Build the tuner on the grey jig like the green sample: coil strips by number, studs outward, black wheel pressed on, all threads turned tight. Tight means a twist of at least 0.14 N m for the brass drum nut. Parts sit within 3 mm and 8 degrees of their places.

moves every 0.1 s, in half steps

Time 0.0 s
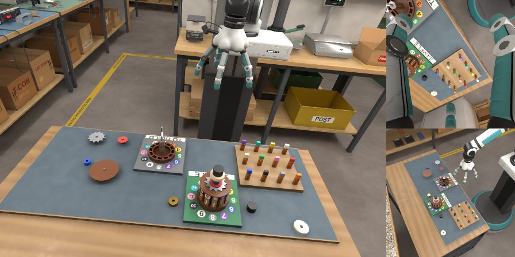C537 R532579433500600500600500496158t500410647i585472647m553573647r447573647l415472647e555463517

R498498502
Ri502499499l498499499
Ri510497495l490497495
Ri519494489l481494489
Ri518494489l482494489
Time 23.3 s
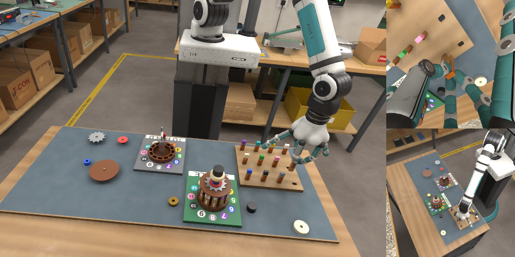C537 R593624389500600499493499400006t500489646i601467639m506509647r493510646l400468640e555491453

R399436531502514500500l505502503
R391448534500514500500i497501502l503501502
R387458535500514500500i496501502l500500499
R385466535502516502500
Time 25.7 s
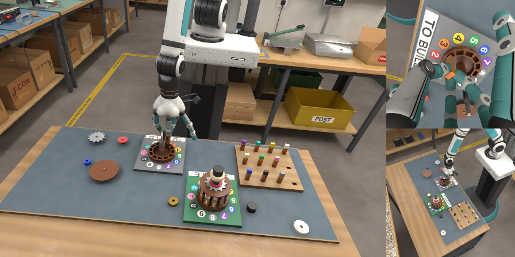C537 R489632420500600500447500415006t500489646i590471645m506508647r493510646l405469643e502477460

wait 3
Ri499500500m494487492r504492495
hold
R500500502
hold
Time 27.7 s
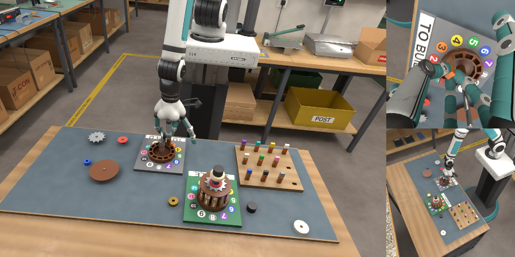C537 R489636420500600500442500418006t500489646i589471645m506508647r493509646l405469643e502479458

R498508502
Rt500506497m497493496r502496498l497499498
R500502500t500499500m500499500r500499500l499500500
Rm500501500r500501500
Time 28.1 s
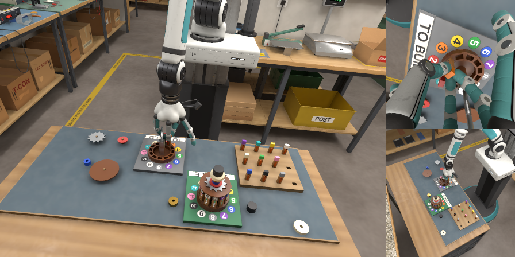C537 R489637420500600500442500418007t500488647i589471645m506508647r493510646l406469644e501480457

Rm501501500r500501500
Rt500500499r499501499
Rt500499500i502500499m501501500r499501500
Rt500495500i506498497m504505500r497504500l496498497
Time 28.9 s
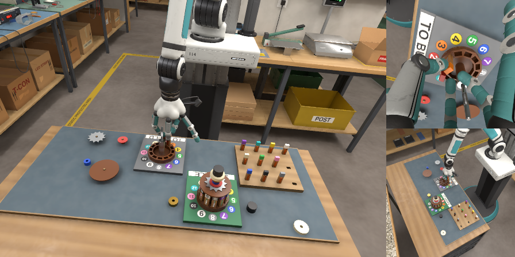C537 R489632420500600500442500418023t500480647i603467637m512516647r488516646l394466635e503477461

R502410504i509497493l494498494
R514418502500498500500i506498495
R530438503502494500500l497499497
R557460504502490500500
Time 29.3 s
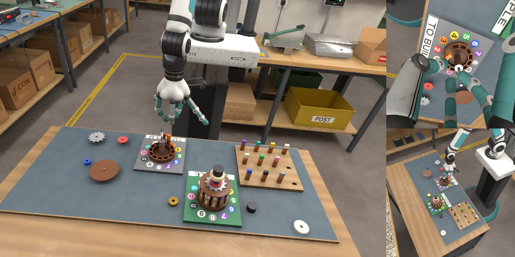C537 R493615420500600500444500417023t500480647i612464630m512516647r489515647l388464630e508468474

R581478505500486500500i502500498
R601494507500482500500
R614504507500480498500i503499497
R618512509500480498500
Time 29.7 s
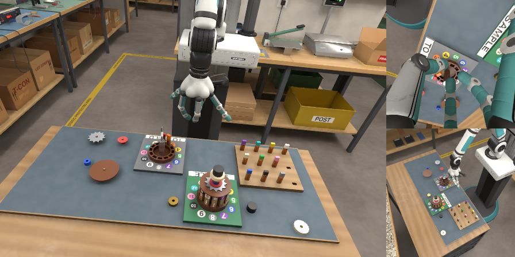C537 R510613421499600500453499412023t500480647i611464631m512516647r489515647l387463629e517465477

R618520509500480498500
R616526507500480498500
R616530507500480498500
R618532507500480498500
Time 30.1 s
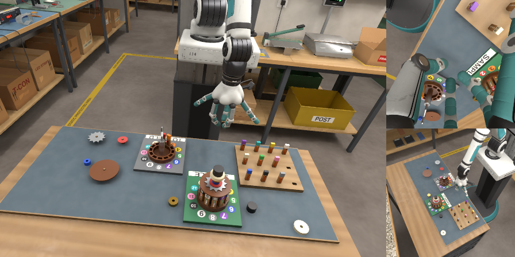C537 R539618422499600500468499405023t500480647i612464630m512516647r489515647l387463629e528468473

R618534509500480498500
R618534507500480496500
R616534507500480496500
R614532507502480498500
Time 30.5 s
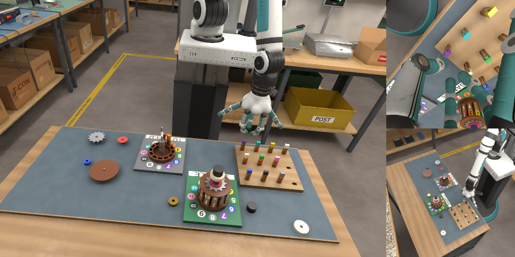C537 R561625423499600500480499402023t500480647i612464630m512516647r489515647l387463629e542474467

R612530508500480498500
R595524505500484498500
R575518506500486498500
R545514503
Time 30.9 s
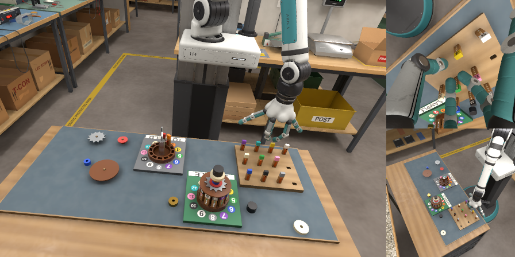C537 R585631425499600500495500400023t500480647i612464630m512516647r489515647l387463629e554480465

R522510502500496496500
R506504501
hold
R498498502500500500500
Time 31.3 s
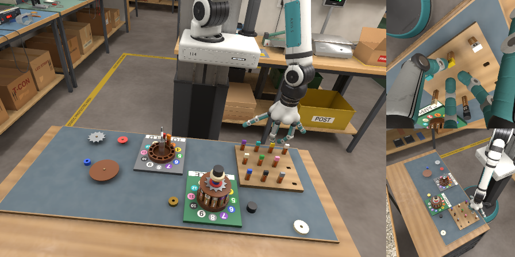C537 R588633425500600500496500400023t500480647i612464630m512516647r489515647l387463629e556482465

hold
hold
R498504500
R498512500
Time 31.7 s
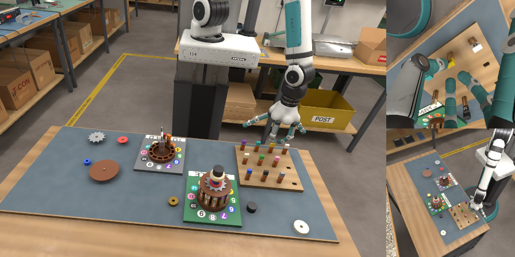C537 R588633425500600500497500400023t500480647i612464630m512516647r489515647l387463629e557482464

R498520500
R498524502
R498524502
R498524502t500502500i501499499m499499500r501499500
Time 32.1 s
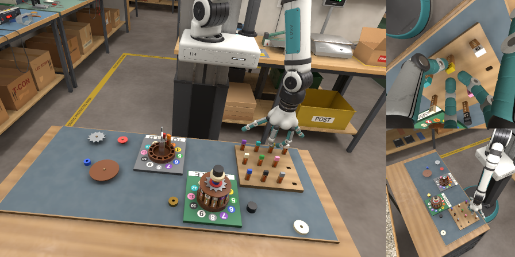C537 R588639424500600500496500400023t500480647i612464630m512516647r489515647l387463629e559485462

R498516502t500505500m497496500r503496500
R498508502t500505500
Rt500505500i501500499m497496500r503496500
Rt500505500m497495500r503495500
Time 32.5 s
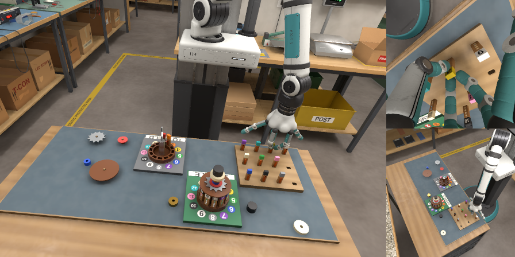C537 R588641424500600500497500400014t500485647i612463630m509513647r491512647l387463629e560487460

Rt500505500m497496500r503496500
Rt500505500m496495500r504495500
Rt500503498m498497498r502497498
Rt500508495i499500500m496494495r505494495l503501503
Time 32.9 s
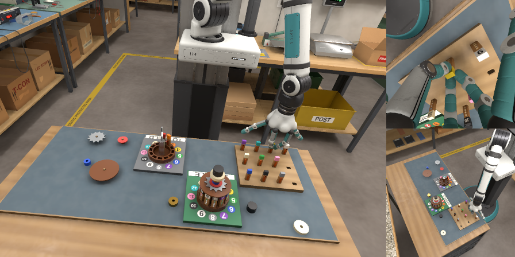C537 R588641424500600500497500400008t500488648i611464631m507510648r493510648l387463629e560487460

Rt500512491i496501503m493491492r507491492l506502505
Rt500514491i494502505m493490492r507490492l506502505
R498494502t500513492i495502504m493490493l506502505
R498476502i497501502l506502505
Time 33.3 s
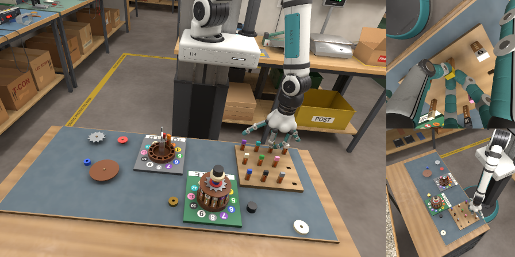C537 R588641424500600500497500400006t500489646i602467638m507509646r494509646l393465634e560487460

R498454502i498501501l506502505
R492434501500502500500r506490494l506502504
R484424500500504500500l506502504
R462422498500512500500i503499498l506502504
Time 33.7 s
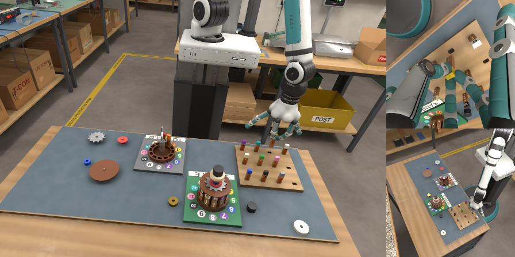C537 R587628424500600500495500400006t500489646i596469643m507509646r494509646l400467639e554479467

R437428497500520500500l507502504
R411440494500528500500l507502504
R390450492500534500500
R380462491500536502500l505502502
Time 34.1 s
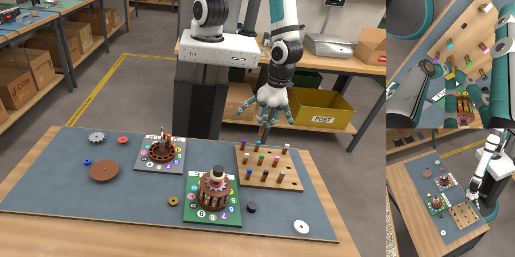C537 R569615423501600500476500403006t500489646i597468642m507509646r494509647l408470644e540469475

R376470492500538502500
R376480492500538502500
R376486492500538502500
R376492492500540502500
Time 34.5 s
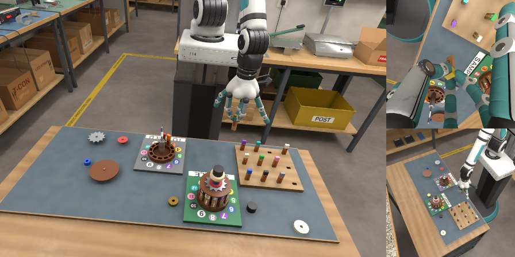C537 R543611421501600500450500414006t500489646i598468642m507509646r494509647l411471645e528465479

R374496490500540502500
R374500490500538502500
R374506490500538502500
R376512492500538502500
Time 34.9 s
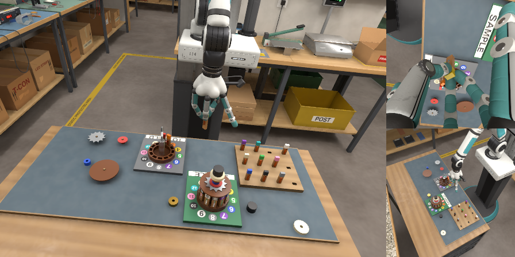C537 R517611419501600500427501432006t500489646i598468642m507509646r494509647l411471645e518465478

R382518491500536502500
R401526493500530502500
R423534495498524502500
R451544497498516502500
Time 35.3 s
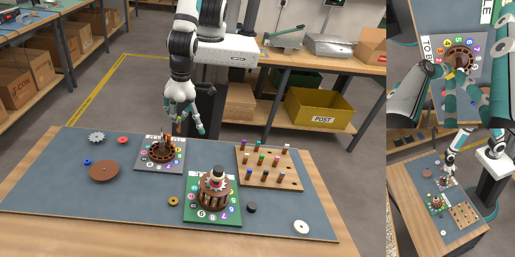C537 R496616417501600500413501450006t500489646i598468642m507509646r494509647l411471645e509469472

R476552499
R492556501500502502500
R498556500
R498546500
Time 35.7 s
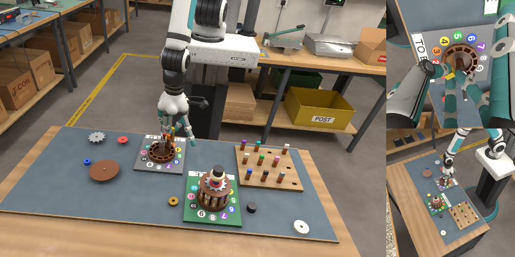C537 R492626417500600500412501453006t500489646i598468642m507509646r494509647l411471645e505475462

R498534502m494491494r506489493
R500516504
R500504504
hold
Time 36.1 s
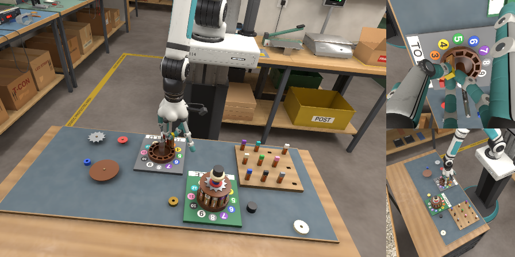C537 R492633417500600500412500453006t500489646i598468642m507509646r494509647l411471645e504478458

hold
hold
R498500500500494500500
R498502500500490500500
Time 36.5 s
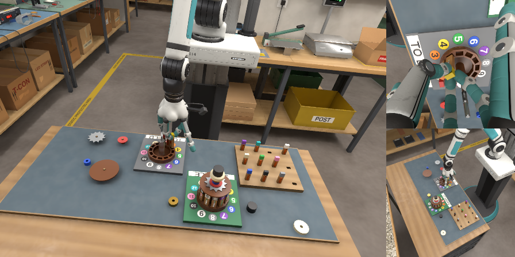C537 R492633416500600500413500451006t500489646i598468642m507509646r494509647l411471645e504478458

R498504502
R500504502
R500506502
R500506502
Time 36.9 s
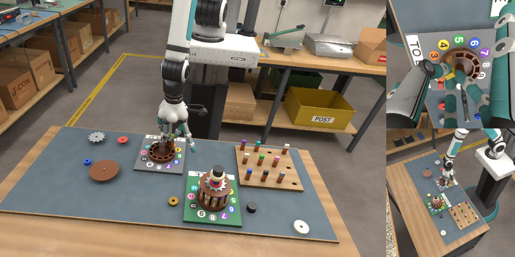C537 R492634417500600500414500449006t500489646i598468642m507509646r494509647l411471645e504479457

R498506502
R498506502
R498506502
R500506502
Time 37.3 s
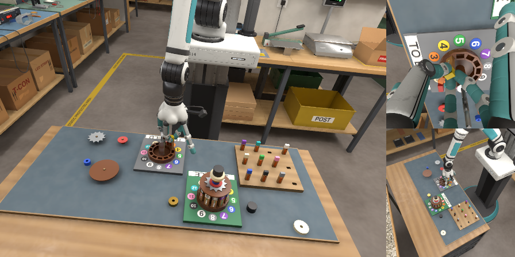C537 R492636417500600500414500449006t500489646i598468642m507509646r494509647l411471645e503480456

R500506502
R500506502t500510495m496493496r504491495
R498504502t500503498i501500500m499498498r502497498
R498502502t500500499m500501500r500501500
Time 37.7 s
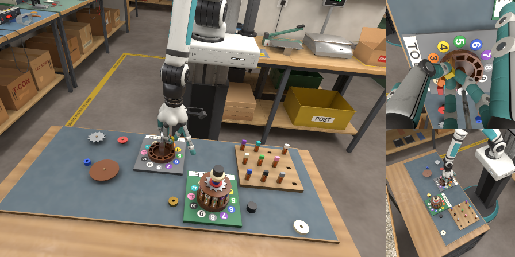C537 R492637417500600500414500449007t500488647i598468641m507510646r493509647l411471645e503481455

Rt500499500
Rm500501500r499501500
Rt500499500i499500501m501501500
R500500502t500497500i500500501m502502500r498502500l498499499
